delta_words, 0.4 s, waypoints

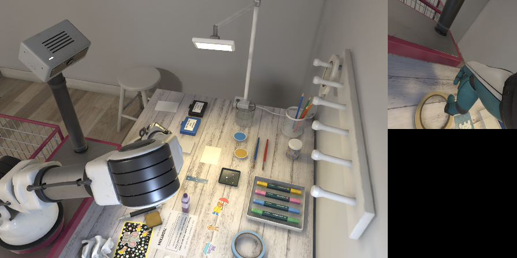R -204 843 741, -1 100 3, -66 -3 75, 18, tips 17 24 106, 17 70 107, 6 43 74, -10 40 66. Camera 900, -1 68 74, 100 1 0

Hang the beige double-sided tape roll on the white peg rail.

R right 7 down 65 away 14 cw 17 tipleft 1 open 1t500499500i500500500m500500500r500500500
